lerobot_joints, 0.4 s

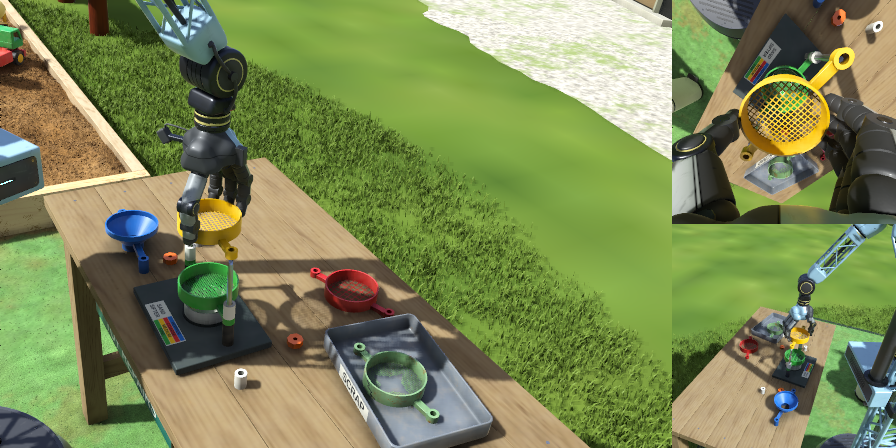R joints -20 31 37 124 -33 35 -21, 395 407 1001, 1 -1 -100, -20 98 -1, 108, tips 0 -66 176, 30 59 178, 0 65 178, -30 58 178. Torso joints 584. Base. Camera 1096 -392 1652, -41 75 -52, 83 54 12
{"j1.pos": -20.2, "j2.pos": 30.8, "j3.pos": 36.6, "j4.pos": 123.8, "j5.pos": -33.1, "j6.pos": 35.4, "j7.pos": -20.7, "grip.pos": 71, "thumb_x.pos": 0.0, "thumb_y.pos": -66.4, "thumb_z.pos": 176.5, "index_x.pos": 30.3, "index_y.pos": 59.1, "index_z.pos": 178.4, "middle_x.pos": 0.0, "middle_y.pos": 65.0, "middle_z.pos": 177.9, "ring_x.pos": -30.3, "ring_y.pos": 57.5, "ring_z.pos": 178.4, "t1.pos": 583.8, "forward.pos": 0.0, "left.pos": 0.0, "turn_left.pos": 0.0}

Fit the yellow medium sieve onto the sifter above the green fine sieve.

{"j1.pos": -22.5, "j2.pos": 33.2, "j3.pos": 33.8, "j4.pos": 124.0, "j5.pos": -35.8, "j6.pos": 32.7, "j7.pos": -18.3, "grip.pos": 61, "thumb_x.pos": 0.0, "thumb_y.pos": -44.2, "thumb_z.pos": 176.4, "index_x.pos": 30.3, "index_y.pos": 48.4, "index_z.pos": 178.2, "middle_x.pos": 0.0, "middle_y.pos": 48.0, "middle_z.pos": 178.8, "ring_x.pos": -30.3, "ring_y.pos": 48.8, "ring_z.pos": 178.2, "t1.pos": 583.8, "forward.pos": 0.0, "left.pos": 0.0, "turn_left.pos": 0.0}
